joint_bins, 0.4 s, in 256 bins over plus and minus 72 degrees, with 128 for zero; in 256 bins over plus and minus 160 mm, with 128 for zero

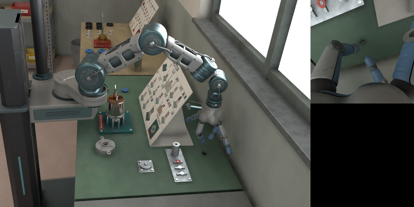R joints 61 -43 47 79 0 54 -40, 588 -290 84, 0 0 -100, 93 37 0, 23, tips 0 -20 158, 124 0 138, 0 22 157, -124 0 138. Torso joints 581. Base. Camera 32 -1373 919, 25 83 -50, 97 -24 8

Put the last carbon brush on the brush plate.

128 128 130 128 128 126 128 17 128 129 128 127 128 128 128 128 128 127 128 128 128 128 128 128
